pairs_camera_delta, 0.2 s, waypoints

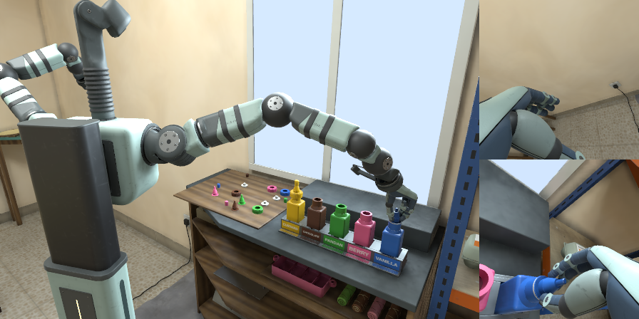R 434 157 859, 2 95 32, 97 -10 23, 16, tips 12 23 105, 20 54 105, 5 49 105, -9 36 47. L -601 -227 1341, 2 95 32, -10 32 -94, 81, tips 13 10 103, 18 -89 104, 3 -89 105, -11 -90 102. Base. Camera 593, -2 -95 -32

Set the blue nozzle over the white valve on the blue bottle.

R: position x=+0 y=-1 z=+0 rotation rx=-0.2 ry=+0.6 rz=+0.4 grip=+3 thumb thumb_x=+0 thumb_y=-2 thumb_z=+0 index index_x=+0 index_y=+2 index_z=+0 middle middle_x=+0 middle_y=+2 middle_z=+0 ring ring_x=+0 ring_y=+0 ring_z=+1 | L: position x=+0 y=+0 z=+0 rotation rx=+0.0 ry=+0.0 rz=-0.1 | base forward=+0 left=+0 turn_left=+0.0
